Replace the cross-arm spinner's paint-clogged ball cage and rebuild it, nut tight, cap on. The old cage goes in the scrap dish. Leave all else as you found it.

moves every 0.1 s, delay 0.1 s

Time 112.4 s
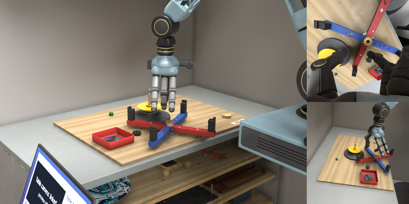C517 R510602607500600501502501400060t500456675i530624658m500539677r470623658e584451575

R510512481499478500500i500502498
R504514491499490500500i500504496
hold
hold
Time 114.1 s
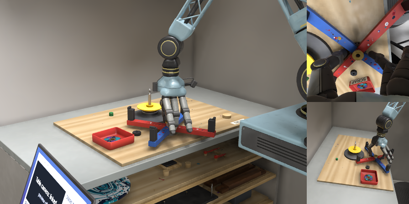C517 R514620600500600500528500404064t500455676i530625657m500542678r470624657e579457582

R501506500t500505500m500495500
Rt500505500m500495500
Rt500500501m500499500
R500500500t500510498i500497503m500484496r500497503
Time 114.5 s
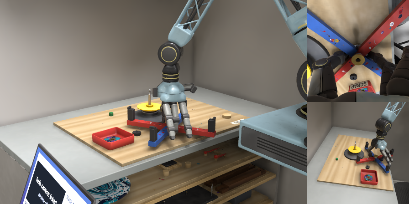C517 R514624600500600500528500404054t500460676i530625657m500538678r470624657e577458584

Rt500520495i500493506m500468490r500494505
Rt500529491i500493506m500457483r500493506
Ri500492506r500492506
Rt500530490i500492506m500457482r500492506
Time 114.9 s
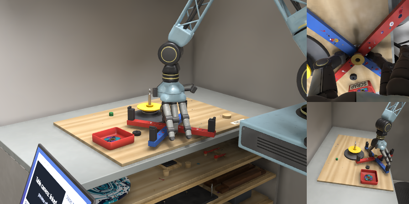C517 R514624600500600500528500404049t500462676i530618662m500535677r470619662e577458584

Ri500492506r500492506
R500497500i500492505m500457483r500492505
R500491500i500492505r500492505
R500483501i500492505r500492505
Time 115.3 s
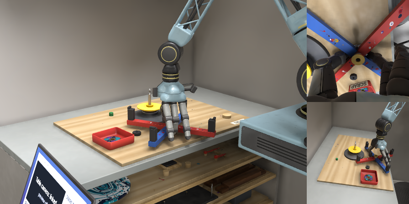C517 R514623600500600500528500404048t500463675i530608669m500535677r470609669e577458584

R499476502500501500500i500492505r500492505
R497470506500503500500i500493504r500492504
R494465512500505500500
R492464519500507500500r500496502e512490489
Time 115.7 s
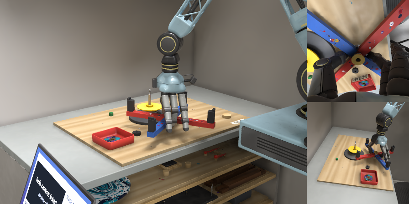C517 R513614601500600500526500403048t500463675i530600675m500535678r470599674e582455581

R488466524500508500500i500498500r500496501
R486469528500509500500
R485471531500511500500i500498501r500498501
R486473533500512500500i500497501
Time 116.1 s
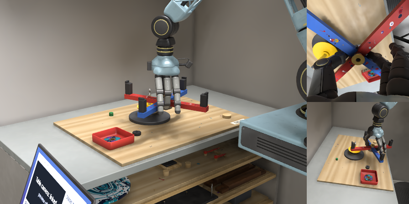C517 R508601611500600500515500401048t500463675i530597675m500535678r470594676e586452578

R484476533500512500500
R484477533500512500500
R484476533500512500500
R485477533501511500500
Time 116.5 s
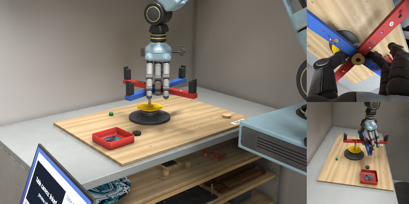C517 R502591624500600499497499400048t500463675i530594676m500535678r470595676e585453580

R484479533501511500500
R486486530501511500500
R488494526500509500500
R492502518500506501500
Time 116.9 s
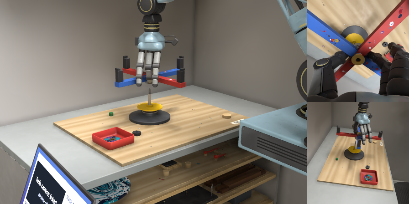C517 R496584637501600500482500402048t500463675i530594676m500535678r470595676e582456584

R496507509
R499508502501501500500
hold
hold
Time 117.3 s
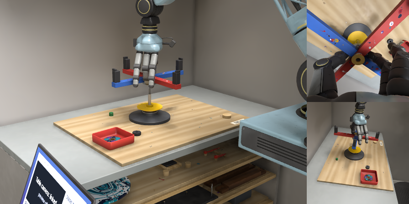C517 R494587641500600500478500402048t500463675i530594676m500535678r470595676e579460587

hold
hold
hold
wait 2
R501504500
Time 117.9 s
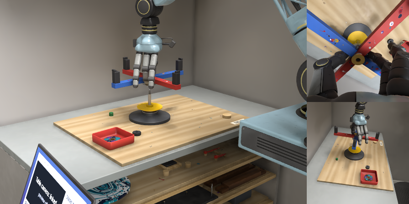C517 R494587640500600500478500402048t500463675i530594676m500535678r470595676e579460587

R500510500
R500515500
R500516500
R501516500
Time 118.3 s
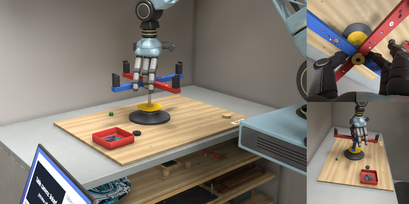C517 R494592640500600500478500402048t500463675i530594676m500535678r470595676e578461588

R501515500
R501513500
R501509500
hold
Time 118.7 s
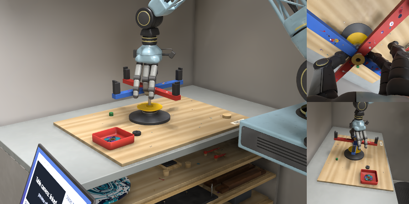C517 R494598640500600500478500402048t500463675i530594676m500535678r470595676e576463591

R500500500
hold
hold
R500505500
R500512500
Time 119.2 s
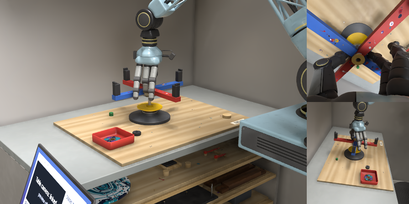C517 R494599640500600500478500402048t500463675i530594676m500535678r470595676e576464591

R501517500
R501517500
R501516500
R500515500t500522494m500466489
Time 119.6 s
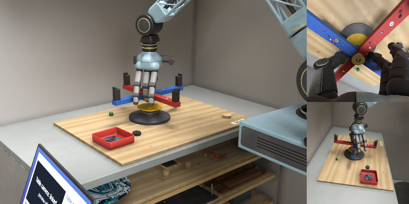C517 R494605640500600500478500402048t500463675i530594676m500535678r470595676e574466593

R500509500t500507498m500488497
R500504500t500499500m500499500
Rm500500499
Rt500499500m500500499
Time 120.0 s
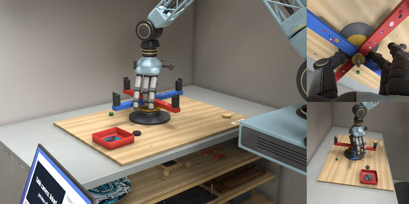C517 R494609640500600500478500402051t500462675i530594676m500536678r470595676e573468595

Rm500500499
Rt500497500i500502499m500502500r500502499
Rt500493500i500512494m500506501r500511494
Rt500492500i500517491m500506501r500517491
Rt500495500i500517490r500517490
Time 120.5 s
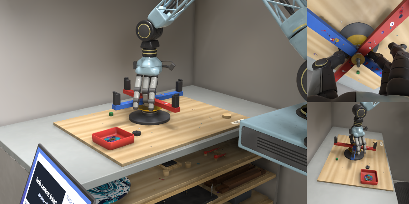C517 R494609640500600500478500402057t500459676i530597675m500540678r470597675e573468595

R500495500i500515490r500516489
R500487500t500499501i500512491m500502500r500514490
R500474499i500509493m500501500r500510492
R500461497500499500500t500499500i500507495r500506495
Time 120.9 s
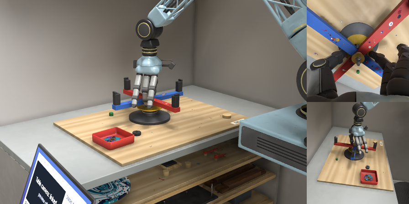C517 R494607640500600500478500402067t500454676i530617663m500544678r470618662e573467594

R498456490500495500500t500504500i500505496m500496500r500503497
R496461479500490500500t500507500m500492500
R493476469500485500500t500510500m500489500
R491494464500483500500t500512500m500489500
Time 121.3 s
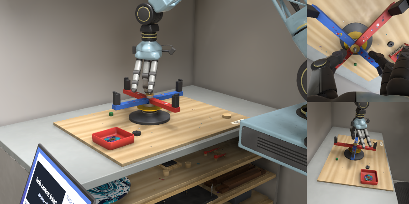C517 R494592637500600501485501401062t500456676i530623659m500541678r470624657e578460588

R490509462499482500500t500512500m500488500
R491518462499481500500t500513500m500488500
R491521462500481500500t500502499m500498499
R491522461500481500500t500509497i500503498m500488496r500497503
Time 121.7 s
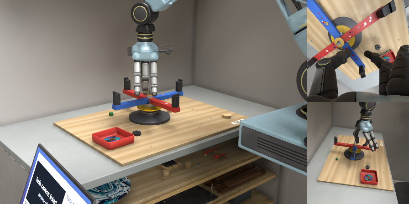C517 R490593622500600500510500400035t500469676i530620661m500527678r470624657e578458584

R491522461500482500500t500502500i500505496m500498500r500501500
R492522462500482500500t500504501m500497501e487504496
R492523463499482500500t500502501m500500502r500501499e486505497
R492524464499482500500t500504499i500500499m500493498r500499501e485507499
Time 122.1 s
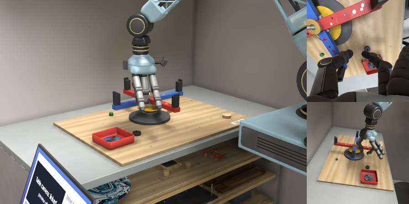C517 R487602606500600501535501406025t500474675i530624658m500522678r470625657e574459583

R493523472500486500500t500515494i500498502m500476490r500495505e486509501
R496521483500492500500t500502500i500502498m500498500r500500499e488508503
R499515493i500505496m500507503r500501499
R500508499t500494503r500504496
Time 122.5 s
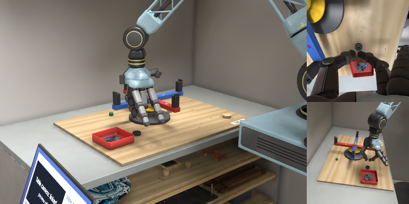C517 R484611595500600501552500415002t500483673i530621661m500508673r470622660e568463583

Ri500503497m500507502
Ri500501499
hold
hold
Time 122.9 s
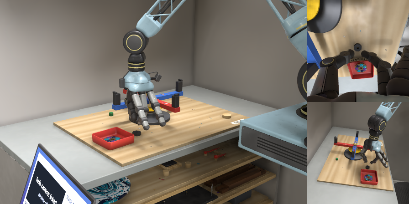C517 R484613594500600500553500415020t500477676i530625657m500520678r470622660e567463584

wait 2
R500510500500502500500
R499519500500504500500
R499523500
R499518500t500502500m500498500r500503497
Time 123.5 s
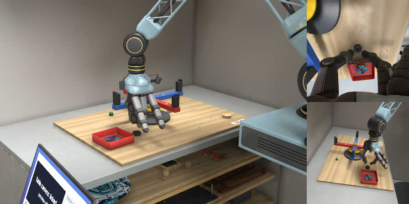C517 R484617595500600500550500414020t500477676i530625657m500521678r470622660e565465584

R501510500t500505500m500495500
R501505500
Rt500505500m500495500
Rt500505500m500499500
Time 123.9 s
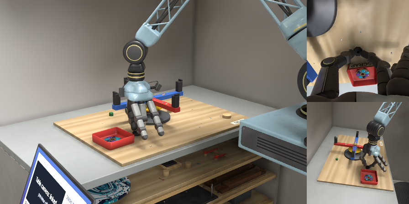C517 R484622594500600500550500413014t500480676i530625657m500517678r470621660e562468586

Rt500505500m500501500
Rt500505500
Rt500505500
Rt500505500
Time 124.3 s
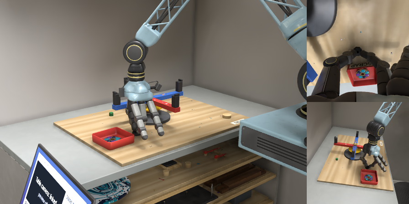C517 R484622594500600500550500413008t500486676i530625657m500517678r470621660e562468586

Rt500501500m500499500
R500501500500501500500t500505497i500496503m500490496r500502498
Rt500510495i500493506m500481492r500498502
Rt500514493i500493506m500475489r500494505
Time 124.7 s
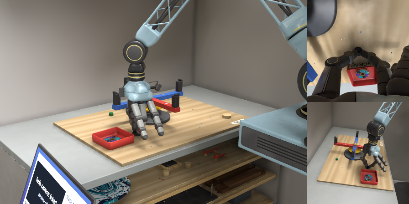C517 R484622594500600500549500413007t500488676i530624657m500518678r470621661e562467585

Ri500492506r500492506
R500496500i500492506r500492506
R500487500i500492506r500494504
R501475502500499500500i500492505r500494504
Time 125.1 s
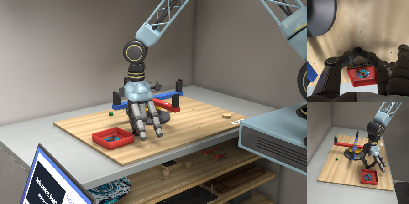C517 R484621594500600500549500413006t500488676i530615665m500517678r470613667e562467585

R502462507500498500500i500492505r500495503
R504456516500495500500i500492505r500494503
R506455525500493500500i500492505r500495503
R508460533499491500500i500493504r500495503
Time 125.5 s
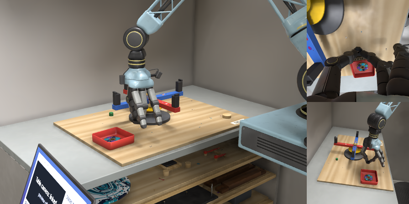C517 R484608597500600501552501414006t500488676i530605671m500517678r470606671e570462583

R509464539499490500500i500496502r500495503
R510469543500489500500
R511472545500488500500i500498501r500498501
R512474546500488500500
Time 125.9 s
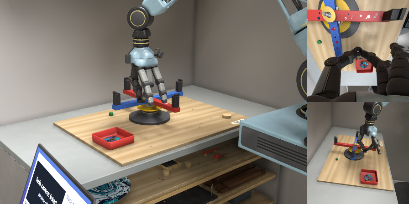C517 R488593612500600500563500422006t500488676i530599675m500517678r470600674e580459586

R512475547500488500500
R512482547500488500500
R511491545500488500500
R508502537500490500500
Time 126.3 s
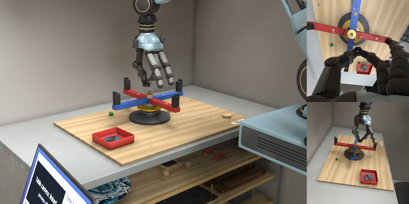C517 R492584630500600500575500434006t500488676i530598676m500517678r470600675e587460593

R504511521
R501514506501498500500
hold
hold
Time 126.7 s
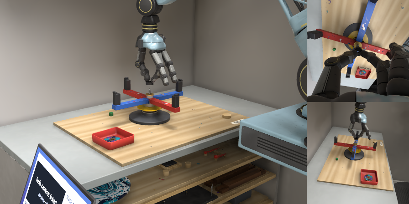C517 R494586640500600499581500441006t500488676i530597676m500517678r470599675e588464599

hold
hold
hold
hold
hold
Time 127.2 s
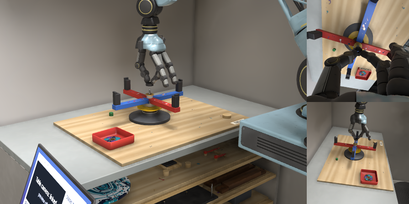C517 R494587640500600500581500441006t500488676i530597676m500517678r470599675e588464598

R500505500
R500510500
R500512501
R500510500
hold
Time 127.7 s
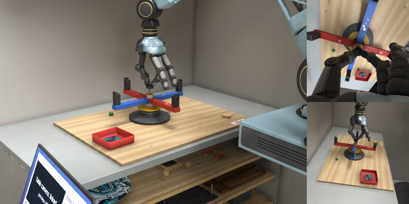C517 R494590641500600500581500441006t500488676i530597676m500517678r470599675e587465600

hold
hold
hold
R500503500
R500506500
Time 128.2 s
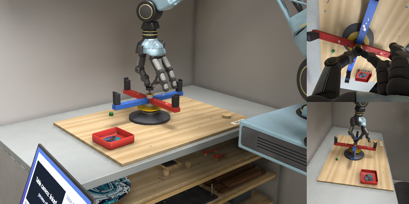C517 R494591641500600500581500441006t500488676i530597676m500517678r470599675e587465600

R500508500
R500507500500504500500
R501504500500520500500
R501502500500538500500
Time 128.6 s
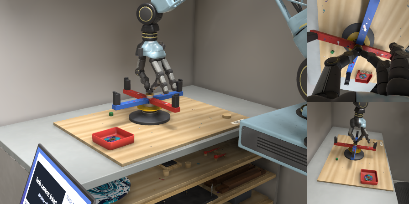C517 R494594641500600500580500440006t500488676i530597676m500517678r470599675e586466601

R500500500500549500500e485492481
R500500500500552500500
R500500500500552499500
R500500500500552500500
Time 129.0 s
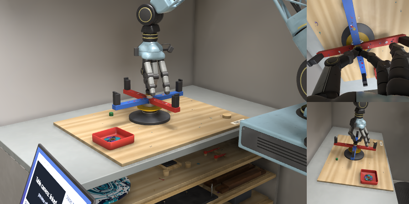C517 R495594640500600500532500405006t500488676i530597676m500517678r470599675e582464594

R500501500500551500500
R500500500500551500500
R499500500500551500500
R499500500500551500500
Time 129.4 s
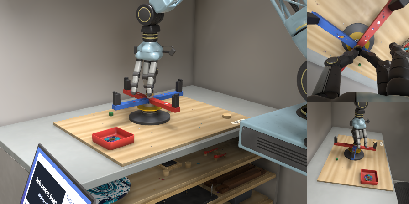C517 R495594640500600500462500407006t500488676i530597676m500517678r470599675e576462588

R499500500500551500500
R499501500500552500500
R499501500500552500500
R499501500500551500500
